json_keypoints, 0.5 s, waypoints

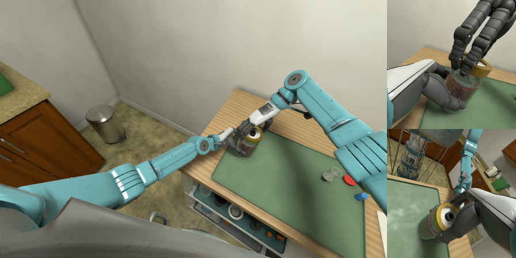R 518 -112 144, 0 0 -100, -51 86 0, 85, tips 15 -3 124, 24 97 126, 7 97 125. L 518 -96 61, 1 -87 -50, -100 -1 0, 72, tips 15 -5 125, 21 -94 128, 4 -90 125. Base. Camera 109 19 642, 59 15 -79, 25 -97 0
{"right": {"points": [518.5, -112.3, 264.3, 544.9, -157.3, 144.1, 491.5, -66.8, 144.5], "thumb": [15.0, -3.3, 124.2], "index": [23.8, 96.8, 125.6], "middle": [6.6, 96.7, 125.4]}, "left": {"points": [517.0, 7.6, 121.4, 472.1, -96.7, 61.4, 563.6, -95.7, 61.0], "thumb": [15.1, -5.4, 125.2], "index": [20.6, -93.7, 127.5], "middle": [3.9, -90.2, 125.5]}, "base": [0.0, 0.0, 0.000]}

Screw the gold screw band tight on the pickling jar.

{"right": {"points": [518.1, -113.5, 264.0, 533.6, -149.0, 143.8, 502.1, -77.3, 144.1], "thumb": [15.2, 5.2, 124.3], "index": [23.7, 89.2, 125.6], "middle": [6.5, 88.1, 125.4]}, "left": {"points": [517.1, 7.2, 121.1, 480.0, -97.0, 60.9, 556.2, -96.1, 60.7], "thumb": [15.3, -35.5, 122.2], "index": [21.1, -85.7, 128.5], "middle": [3.5, -81.2, 124.5]}, "base": [-0.2, 0.1, 0.000]}
